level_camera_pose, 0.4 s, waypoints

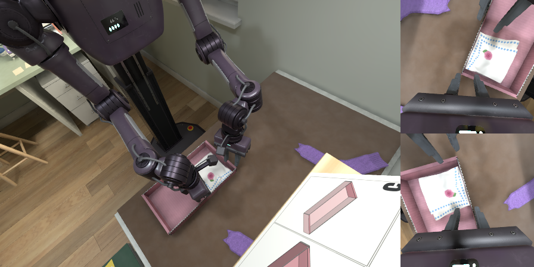R -75 636 179, 23 97 4, 50 -8 -86, 34. L 26 633 274, -3 97 -24, -86 10 51, 31. Base. Camera 736, -12 84 53, 99 14 0
R481659295523597504550492414034 L506658318497597476414510551031 B500500500

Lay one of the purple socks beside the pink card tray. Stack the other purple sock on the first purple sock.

R482656288527596501533491406050 L515656323501596471405510530047 B500501500
